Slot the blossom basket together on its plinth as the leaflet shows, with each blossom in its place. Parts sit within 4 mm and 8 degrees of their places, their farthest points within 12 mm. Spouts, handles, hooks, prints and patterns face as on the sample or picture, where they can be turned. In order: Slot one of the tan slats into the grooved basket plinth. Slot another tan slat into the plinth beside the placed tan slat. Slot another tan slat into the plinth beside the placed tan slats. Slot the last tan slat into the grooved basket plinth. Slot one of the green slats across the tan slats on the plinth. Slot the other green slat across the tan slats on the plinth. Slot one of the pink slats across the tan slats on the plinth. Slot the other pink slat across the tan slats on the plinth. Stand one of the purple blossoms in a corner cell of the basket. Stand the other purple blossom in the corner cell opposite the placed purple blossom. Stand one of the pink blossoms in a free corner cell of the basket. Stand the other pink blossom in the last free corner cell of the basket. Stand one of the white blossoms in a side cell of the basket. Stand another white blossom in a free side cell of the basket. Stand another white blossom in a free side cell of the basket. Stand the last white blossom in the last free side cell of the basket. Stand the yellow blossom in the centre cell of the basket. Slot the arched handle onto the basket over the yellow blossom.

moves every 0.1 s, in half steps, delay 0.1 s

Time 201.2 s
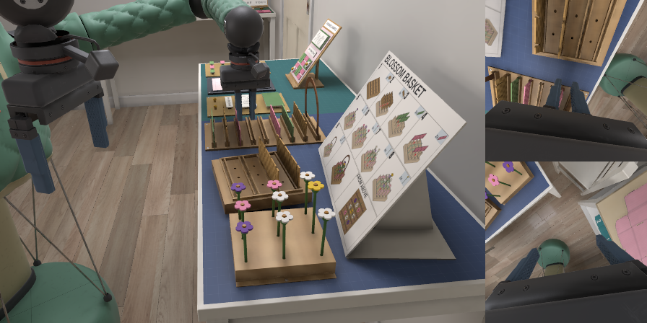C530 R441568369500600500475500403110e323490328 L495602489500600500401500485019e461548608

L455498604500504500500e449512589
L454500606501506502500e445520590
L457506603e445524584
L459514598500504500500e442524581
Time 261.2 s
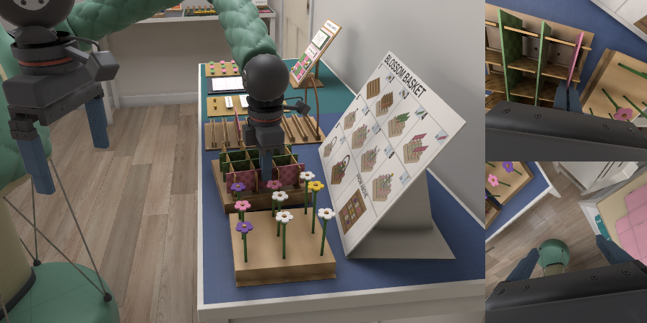C530 R441568369500600500475500403110e323489328 L506617439500600500521500402002e466522554

L497496503
hold
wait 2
L499496503500500500517
hold
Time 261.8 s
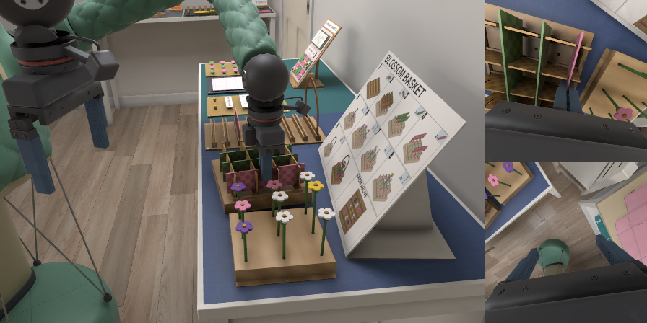C530 R441568369500600500475500403110e323489328 L506617439500600500521500402002e466521554

hold
hold
hold
L498490501
L498480501
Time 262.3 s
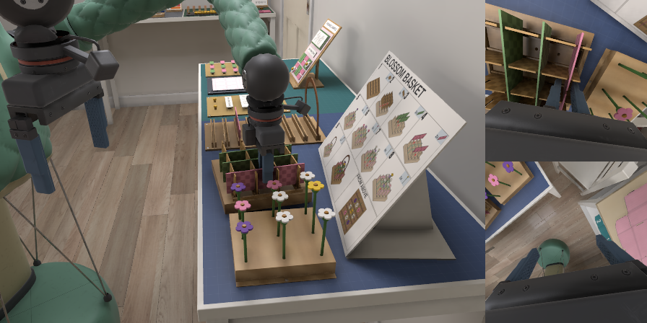C530 R441568369500600500475500403110e323489328 L506616439500600500521500402019e466521554

L497460503
L497440508500502500500
L495432519500510500500e492482512
L491442538500520500500e492486529
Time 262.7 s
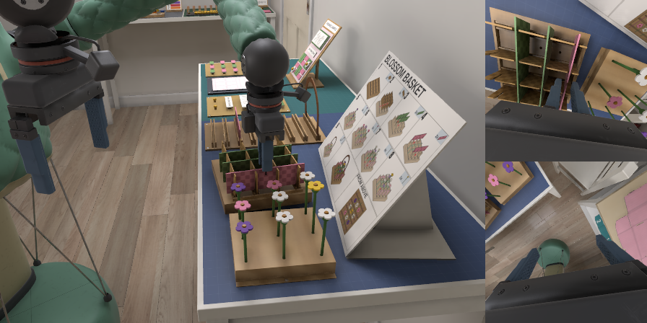C530 R441568369500600500475500403110e323489328 L506608440500600500520500402019e465519555

L490458556500530500500e494496545
L486474568500536500500e497506557
L485486570500538500500e497510559
L485492570501538502500
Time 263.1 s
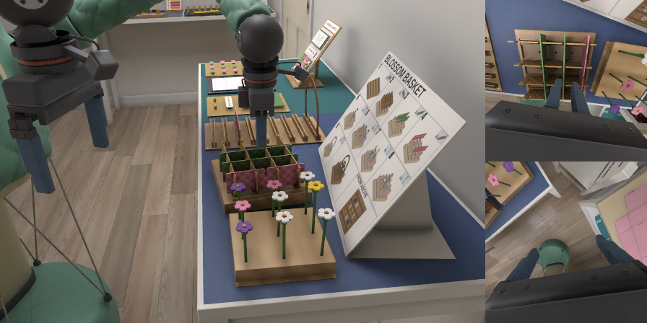C530 R441568369500600500475500403110e323489328 L503601451501600500498500400019e463515566

L485496570501538502500
L485500570500538500500
L485502570500538500500e494520561
L485504572500540500500e492518557
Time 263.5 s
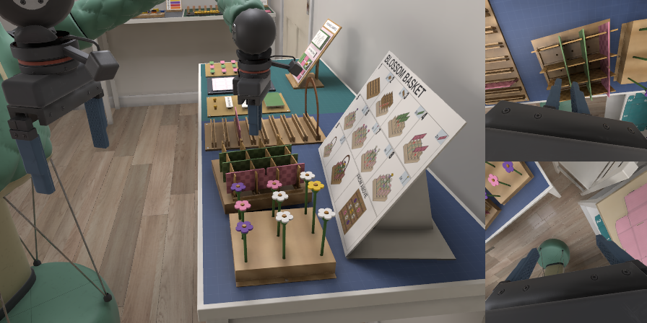C530 R441568369500600500475500403110e323489328 L501600465500600500471500404019e461517581

L485502570500540500500
L485504570500538500500
L485504570500538500500
L485504570501538502500e487522555
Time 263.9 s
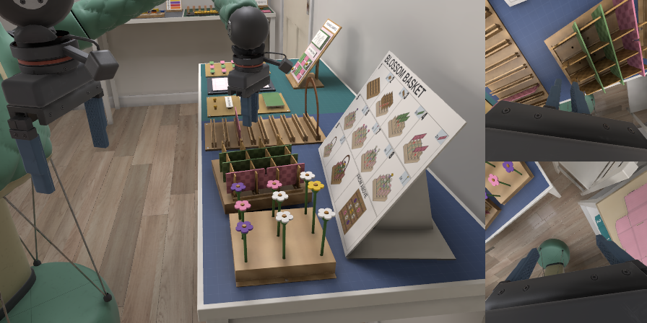C530 R441568369500600500475500403110e323489328 L498602479500600499446500416019e458521596

L485504570501538502500e483520556
L483504571500538500500e481522557
L485504570500540500500e481526557
L485504570502540499500
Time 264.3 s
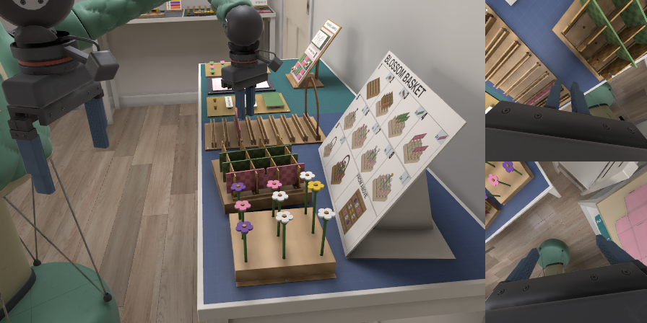C530 R441568369500600500475500403110e323490328 L495603493500600499425500434019e453524609

L485506572502538499500
L485506572500538500500
L485506570500538500500e474530555
L485510572500540500500e472528554
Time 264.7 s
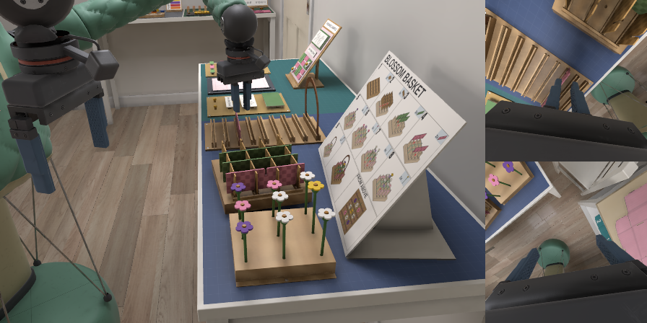C530 R441568369500600500475500403110e323490328 L493604508500600500410500457019e448529623

L484514569500538500500e472526550
L485518566501536502500e473530547
L487524555500530500500e480528536
L490530540500522500500
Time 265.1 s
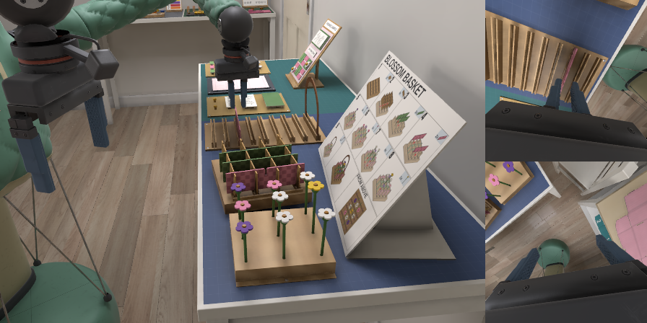C530 R441568369500600500475500403110e323490328 L490608521500600500402500482019e441535635

L494528522500512500500
L497522510
L499512503
hold
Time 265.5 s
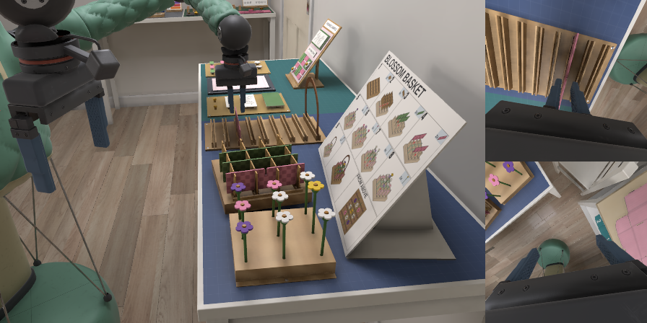C530 R441568369500600500475500403110e323489328 L489614526500600499400500490019e438539640

hold
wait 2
L497498499
L497498497
hold
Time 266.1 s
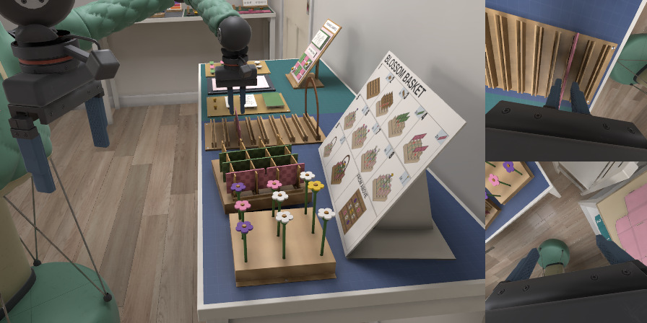C530 R441568369500600500475500403110e323489328 L489614525500600500401500490019e438539640

hold
hold
L500508500
L501520497
L499534498
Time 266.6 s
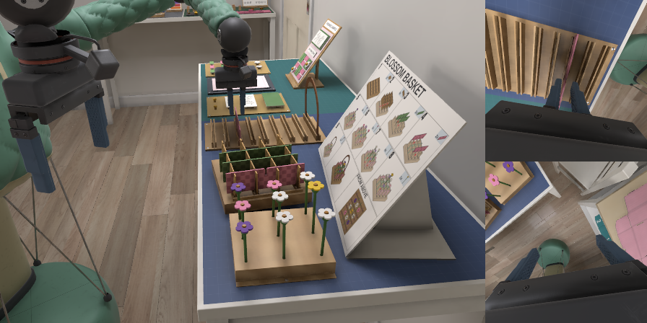C530 R441568369500600500475500403110e323489328 L489616525500600500401500490019e439539639

L500540500
L498534501
L498522501e511506489
L498508501
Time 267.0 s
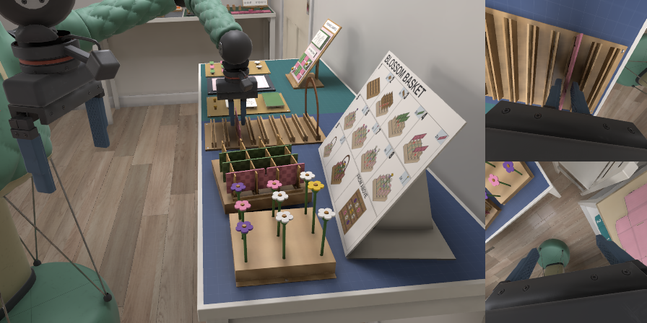C530 R441568369500600500475500403110e323489328 L489623525500600500401500490019e440543639

hold
hold
L498496501500500500481
hold
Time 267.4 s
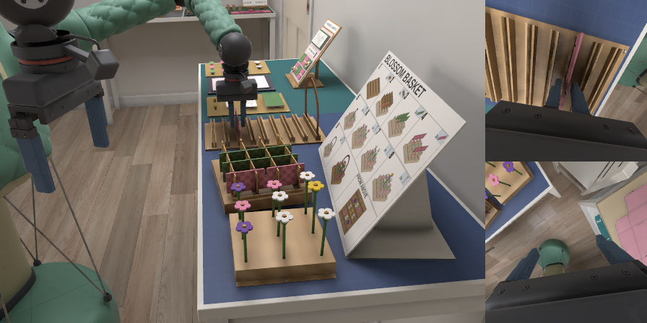C530 R441568369500600500475500403110e323490328 L489624525500600500401500490019e440542639

hold
hold
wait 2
L498482501
L500466500
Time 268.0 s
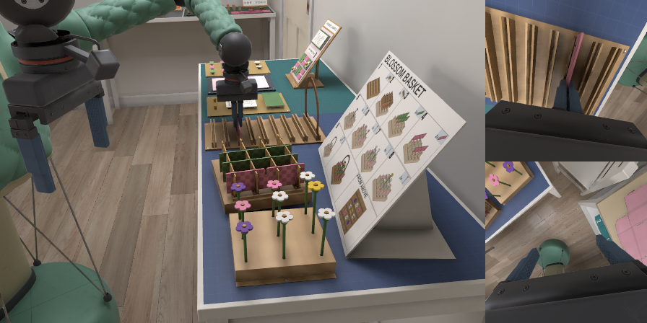C530 R441568369500600500475500403110e323490328 L489624525500600500401500490002e440542639

L499452496500496500500
L498450490500492500500
L502454478500480500500e515474473
L506456465500470500500e521468461
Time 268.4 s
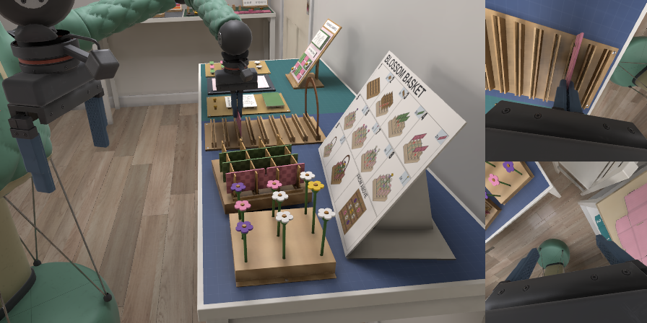C530 R441568369500600500475500403110e323490328 L489615523500600500401500486002e440540639

L505462459502464499500
L505468459502462499500
L505472459500462500500
L505474459498462501500
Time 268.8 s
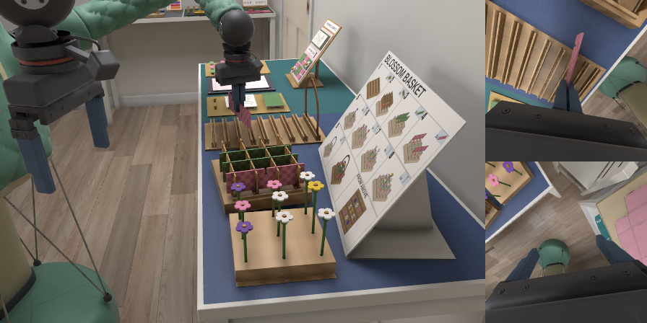C530 R441568369500600500475500403110e323490328 L491608515500600501408500461002e443534631

L505476459497462499500e524476452
L507476458499460498500
L507478458500460500500
L505478457500460500500
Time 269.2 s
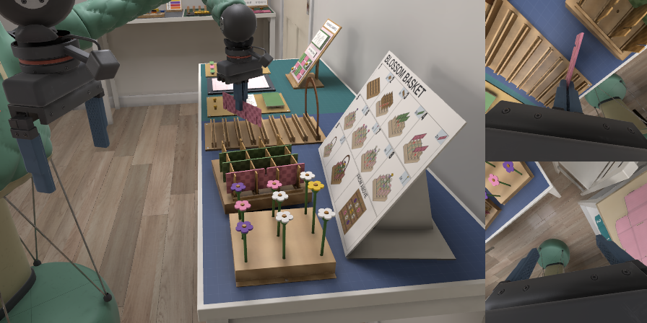C530 R441568369500600500475500403110e323490328 L493604507500600500422500437002e446529624

L505478457500462500500
L505478459499462498500e520478451
L506478461500462500500e520478451
L505476459500462500500e519478450
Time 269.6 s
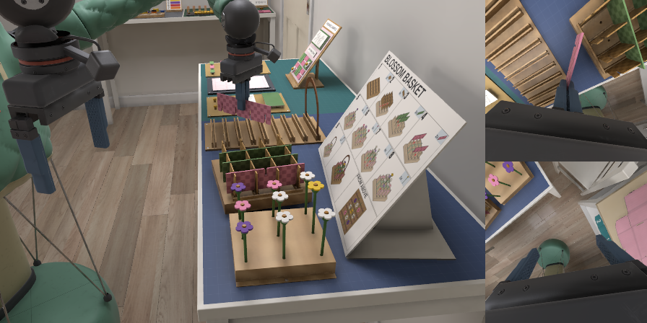C530 R441568369500600500475500403110e323490328 L494600498500600500443500418002e450524616

L506478461500462500500e519482450
L507478458499462498500e517482450
L508478460497460499500e517484450
L506480461498462501500
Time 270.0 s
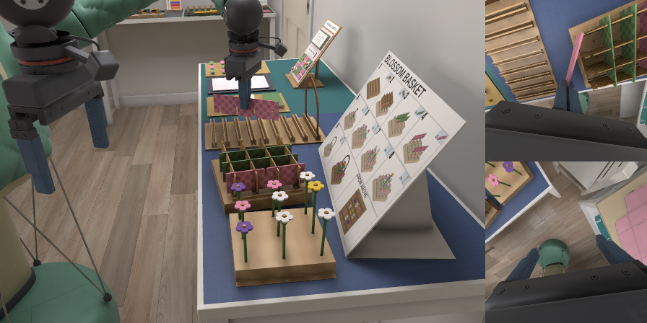C530 R441568369500600500475500403110e323490328 L496596489500600500467500406002e452519607

L506480461500462500500
L505484459500462500500
L505488459499460498500
L506496461500460500500e514488447
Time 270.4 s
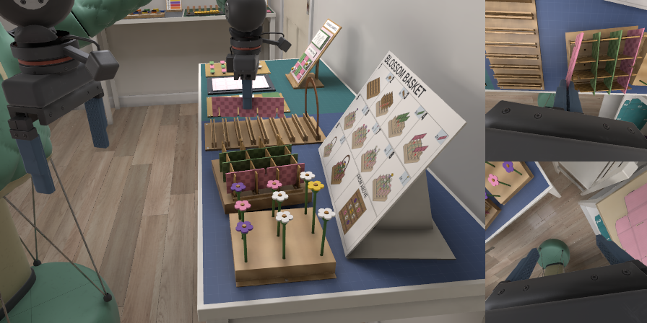C530 R441568369500600500475500403110e323489328 L497593480500600500494500400002e454515598

L505506464500466500500e514492449
L505520468500470500500e517500450
L503536480499480498500
L501544491497488499500
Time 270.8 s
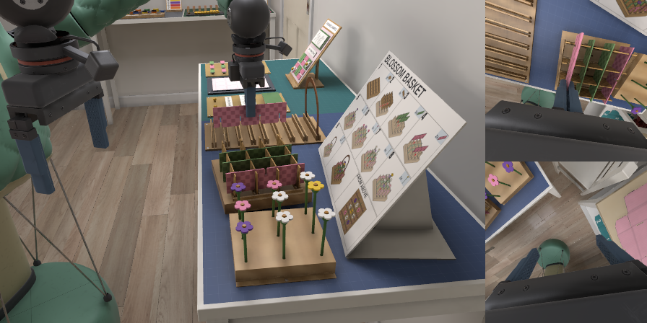C530 R441568369500600500475500403110e323490328 L498595473500600500518500402002e456512590

L500536500
L499522503
L496508501500500500500
hold
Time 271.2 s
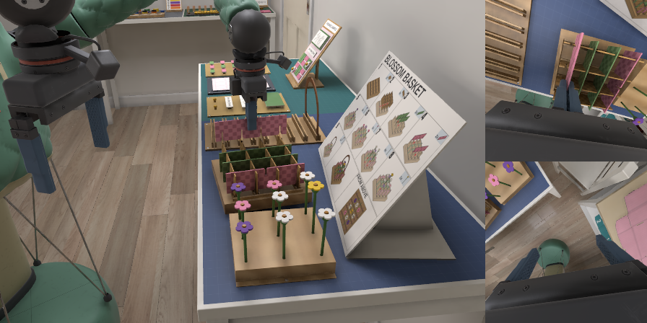C530 R441568369500600500475500403110e323489328 L499603472500600499521499402002e458515588

hold
L499498503
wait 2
L500498504
hold
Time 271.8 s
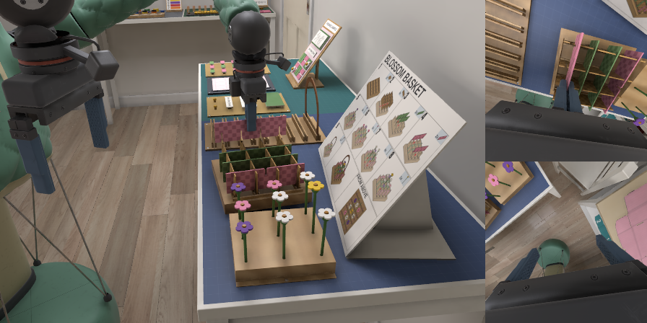C530 R441568369500600500475500403110e323489328 L499603472500600500521500402002e458515588

L500498504
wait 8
L496496501
hold
hold
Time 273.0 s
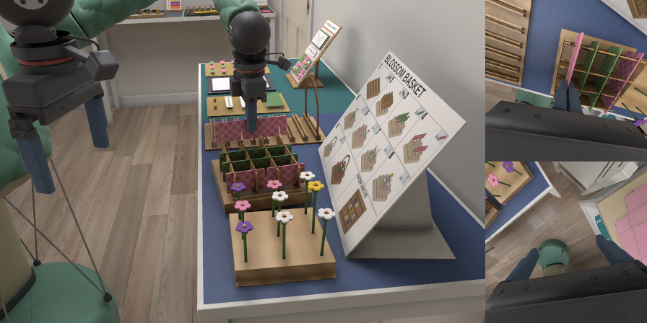C530 R441568369500600500475500403110e323490328 L499603472500600500521500402002e458515588

hold
L499500503
L499504503
L499510503
L499514503
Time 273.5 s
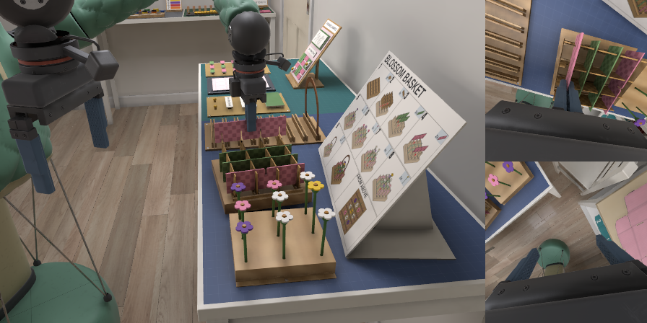C530 R441568369500600500475500403110e323490328 L499603472500600500521500402002e458516588

L499516503e509508484
L498516505e508508486
L496516506
L497520508
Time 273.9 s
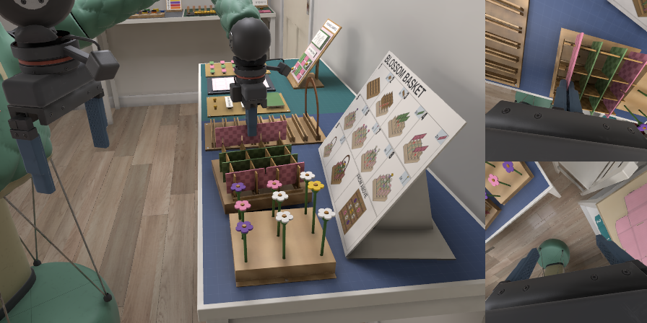C530 R441568369500600500475500403110e323490328 L499606472500600500521500402002e459516588

L496520506
L495520504
L497520503
L497520503
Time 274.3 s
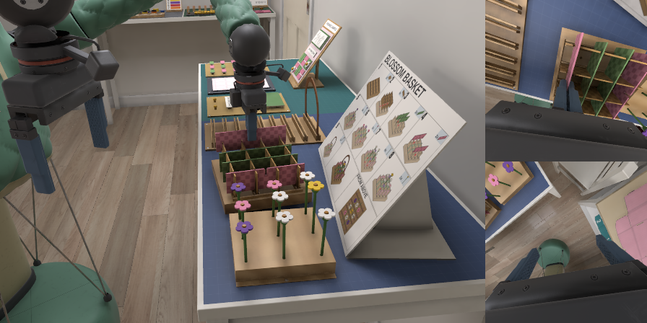C530 R441568369500600500475500403110e323490328 L499610473500600499521499402002e459518588

L497522503
L496522501
L498524501
L496524501
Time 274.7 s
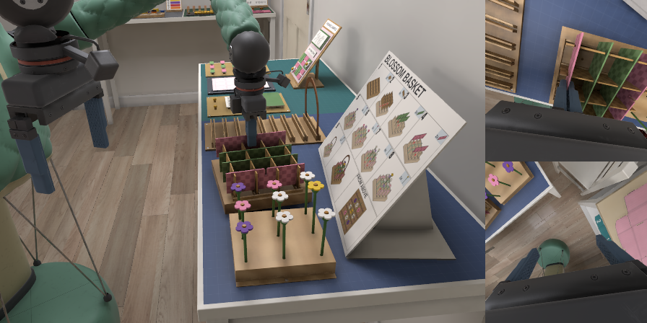C530 R441568369500600500475500403110e323490328 L499614473500600500521500402002e460520588

L496520501500500500500
L496516501
L496510501
hold
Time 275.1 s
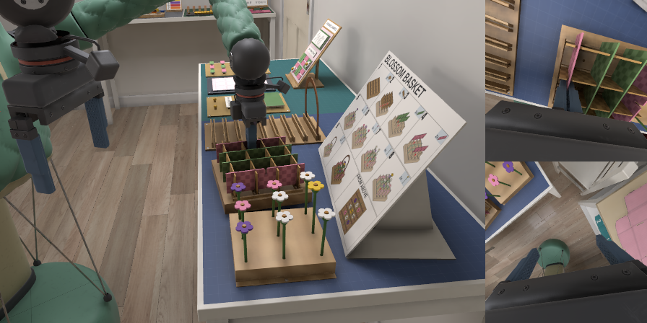C530 R441568369500600500475500403110e323490328 L499617473500600500521500402002e461521587

hold
L499498503
hold
hold
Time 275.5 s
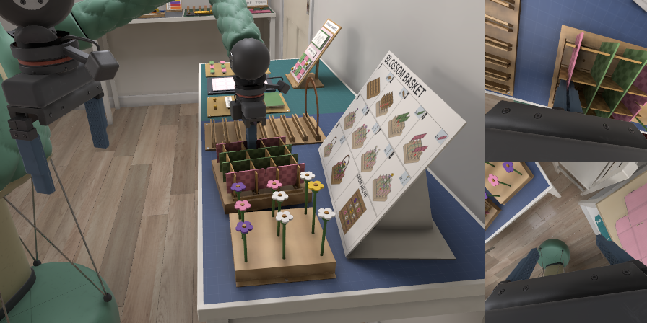C530 R441568369500600500475500403110e323490328 L499617473500600500521500402002e461521587

hold
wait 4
L499496503500500500517
hold
hold
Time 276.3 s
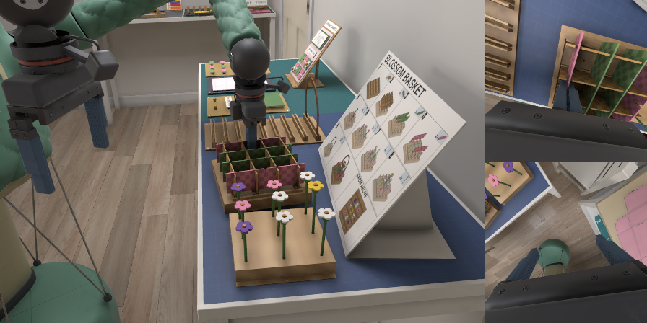C530 R441568369500600500475500403110e323490328 L499617473500600500521500402008e461521587

hold
hold
L496492501
L496482501500500500519
L497462499
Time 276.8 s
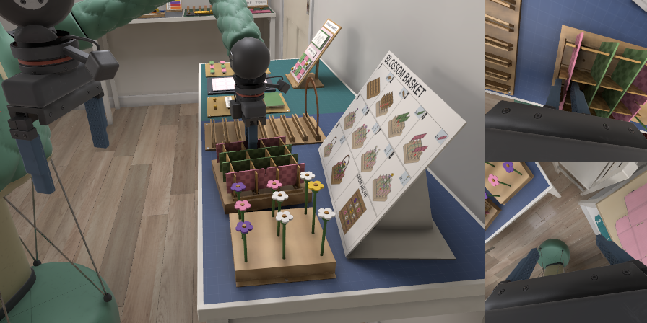C530 R441568369500600500475500403110e323490328 L498616473500600500521500402019e461521587

L499442496
L496434474500502500500e500480472
L492440441e507480441
L487454413500504500500e515486412
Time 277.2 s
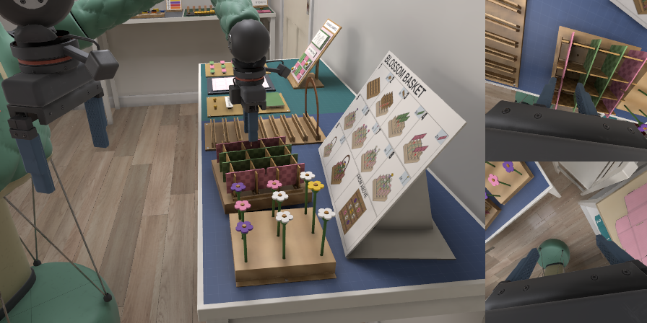C530 R441568369500600500475500403110e323490328 L498605469500600500520500402038e459517587

L488470399500506500500e518494403
L486476394500508500500e519500396
L486478394500506500500e517504395
L484478394497506499500e514506393
